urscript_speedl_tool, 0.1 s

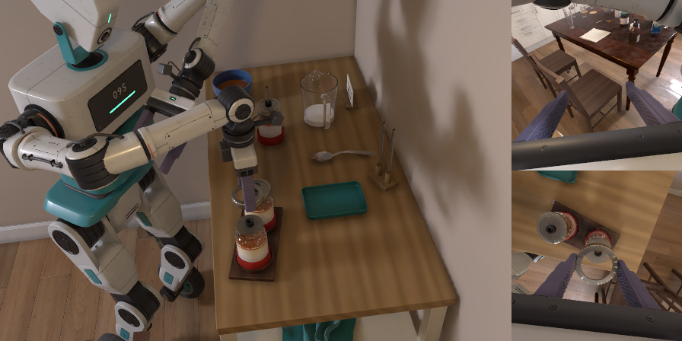R -92 921 927, 0 100 0, 19 0 -98, 71. L -318 836 973, -49 50 -71, -82 0 57, 104. Base. Camera 1163, -5 67 74, 100 8 0

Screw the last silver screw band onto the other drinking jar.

speedl(in_tool([0.010, 0.002, 0.070, 0.00, 0.00, 0.00]), a=5) # right
rq_move(133) # right
speedl(in_tool([-0.029, -0.028, 0.010, 0.23, 0.00, -0.13]), a=5) # left
rq_move(47) # left
set_base([0.000, 0.000, 0.00])
